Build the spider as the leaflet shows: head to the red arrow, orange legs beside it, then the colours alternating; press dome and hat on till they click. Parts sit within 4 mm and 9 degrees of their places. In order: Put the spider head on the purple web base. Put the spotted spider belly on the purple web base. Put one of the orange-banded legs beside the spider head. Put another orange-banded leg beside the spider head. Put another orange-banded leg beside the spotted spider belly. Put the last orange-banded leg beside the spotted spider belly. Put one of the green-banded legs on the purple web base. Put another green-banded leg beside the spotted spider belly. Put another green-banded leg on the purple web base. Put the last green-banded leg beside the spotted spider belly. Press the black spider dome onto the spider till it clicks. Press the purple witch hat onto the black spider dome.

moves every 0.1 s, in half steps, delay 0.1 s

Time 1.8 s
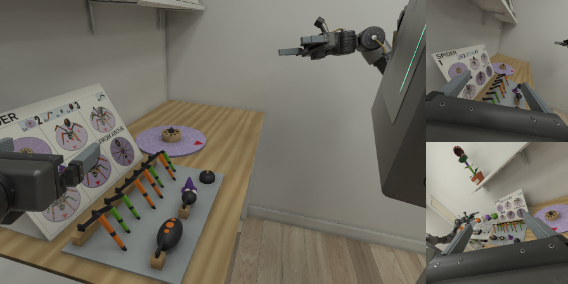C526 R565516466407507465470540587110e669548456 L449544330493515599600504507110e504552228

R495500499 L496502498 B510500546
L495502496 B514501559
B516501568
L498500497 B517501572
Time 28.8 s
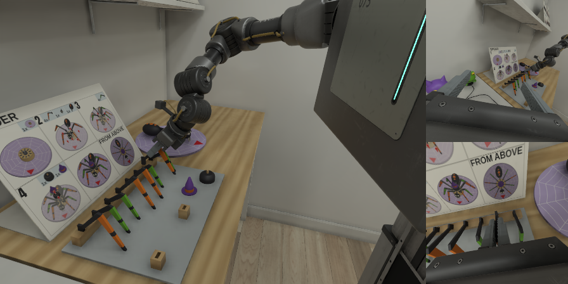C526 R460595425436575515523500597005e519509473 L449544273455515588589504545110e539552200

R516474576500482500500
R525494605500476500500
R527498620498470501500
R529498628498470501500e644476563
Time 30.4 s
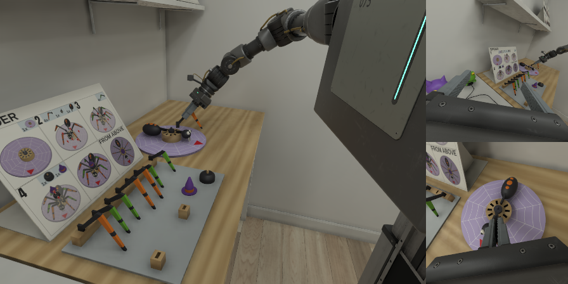C526 R478596500439575476463500593005e567504494 L449544273455515588589504545110e539552200

R501506497
hold
hold
R501500502500498500500
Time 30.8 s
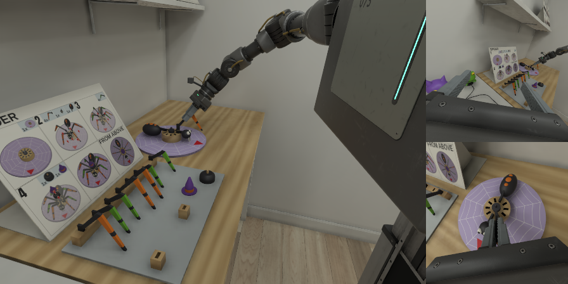C526 R478597500439575476463500593005e566504494 L449544273455515588589504545110e539552200

hold
hold
hold
R500502500
R498506501
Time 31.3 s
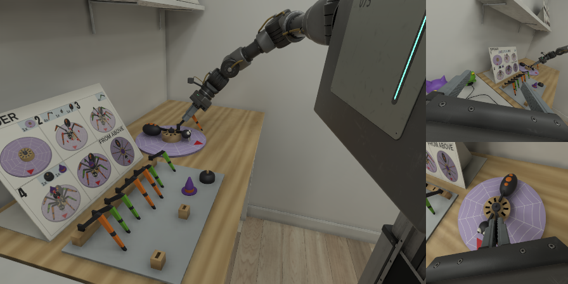C526 R478597500439575475462500593005e566504494 L449544273455515588589504545110e539552200

R499510503
R500512500
R500514500
R500514500
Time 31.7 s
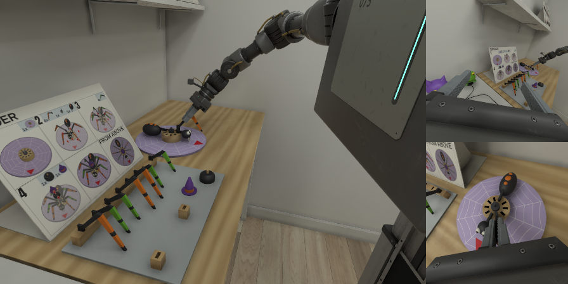C526 R478599500439575475462500593005e565505494 L449544273455515588589504545110e539552200

R500514500
R501512502
R501512502
R501512502
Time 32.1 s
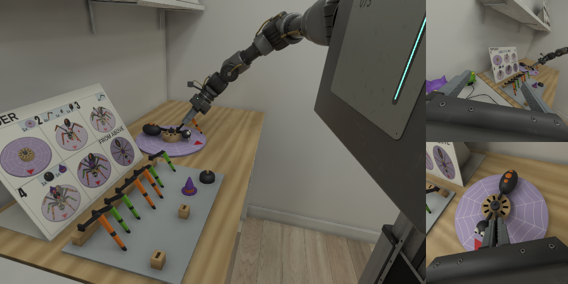C526 R478601500439575475462500593005e563507493 L449544273455515588589504545110e539552200

R501512502
hold
hold
hold
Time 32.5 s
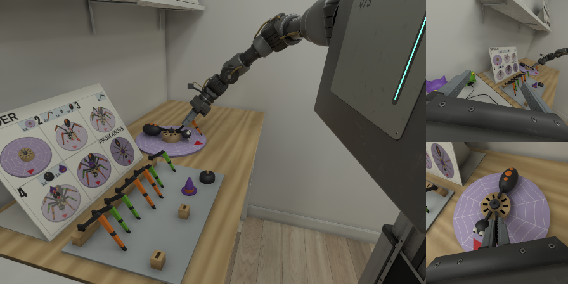C526 R478603500439575475462500593005e563507493 L449544273455515588589504545110e539552200

R500500500500500500510
R500500500500500500509
hold
R500496500
R499482498
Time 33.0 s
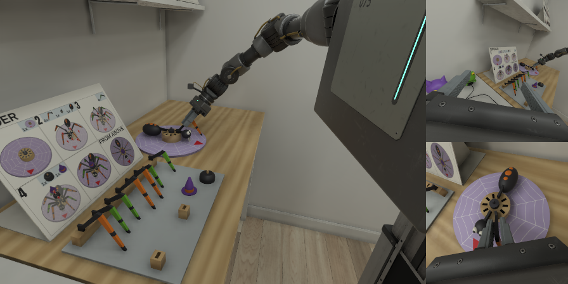C526 R478603500439575475462500593014e563507493 L449544273455515588589504545110e539552200

R499464498
R498448497
R500444491500502500500
R493458472500504500500
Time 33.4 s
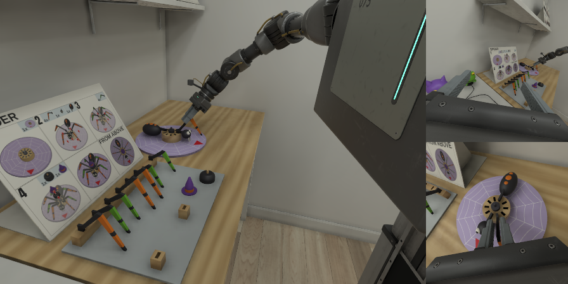C526 R478596500439575475463500593014e567503494 L449544273455515588589504545110e539552200

R488478451500508500500
R481492426500512500500
R479498411500516500500
R476500401500516500500e484496500
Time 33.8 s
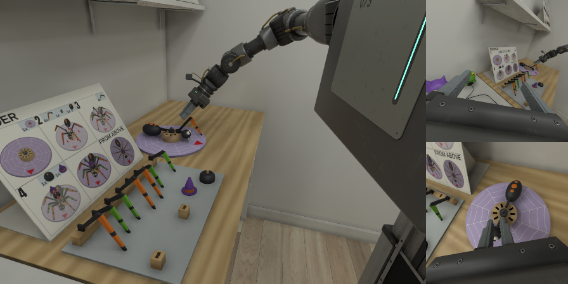C526 R475592490437575479468500595014e569502494 L449544273455515588589504545110e539552200

R476498397500516500506
R473498396500516500500
R476500397499516498500
R477500398500516500500
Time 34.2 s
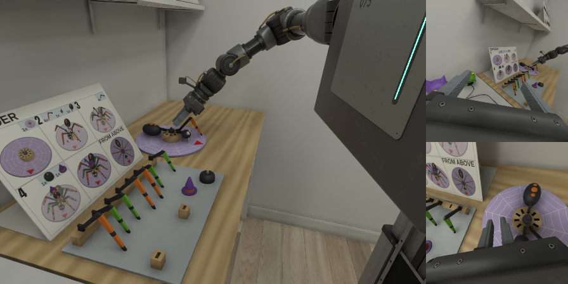C526 R470592471436575486479500598020e563503494 L449544273455515588589504545110e539552200

R477500396500516500500
R478500397500516500500
R475498395498516501500e419512475
R476500397500518500500
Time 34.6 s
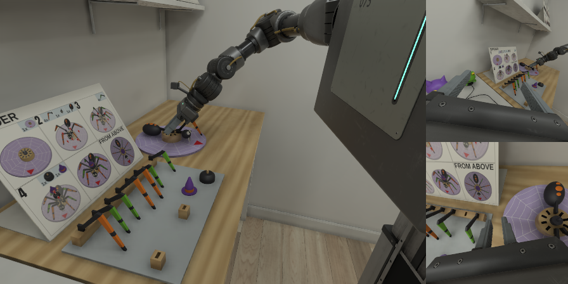C526 R466592452434575493489500599020e551505491 L449544273455515588589504545110e539552200

R474500398500518500500
R476500397500516500500
R477500398500516500500
R477500398500516500500
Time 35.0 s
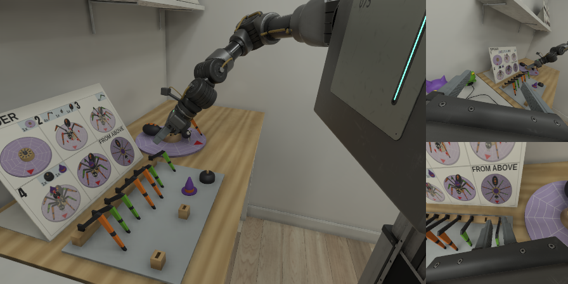C526 R461592432434575500500500600020e533508482 L449544273455515588589504545110e539552200

R476500397502518499500
R476500397502518499500e370506392
R476500397500518500500e372502377
R477500398500516500500
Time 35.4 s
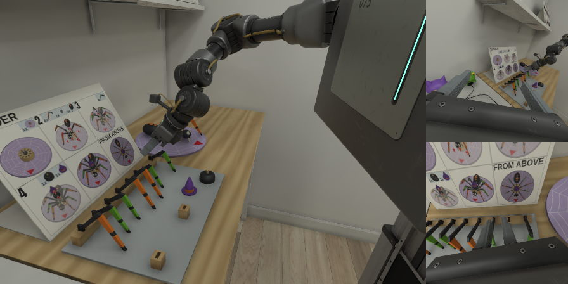C526 R456592413434575507511500599020e509510464 L449544273455515588589504545110e539552200

R476500401502516499500
R479498411501516497500e416502361
R482500425501516497500e432486368
R487500450e456476403
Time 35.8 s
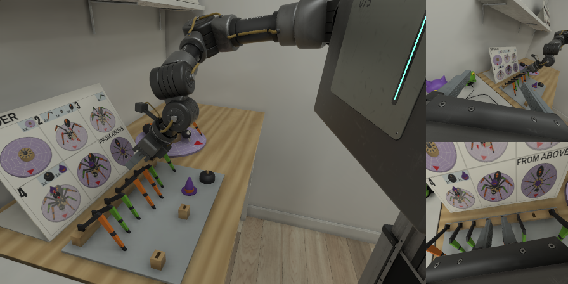C526 R452592395436575513521501598020e493510439 L449544273455515588589504545110e539552200

R494500473502506499500e474478441
R498500492e490486474
hold
R501500502
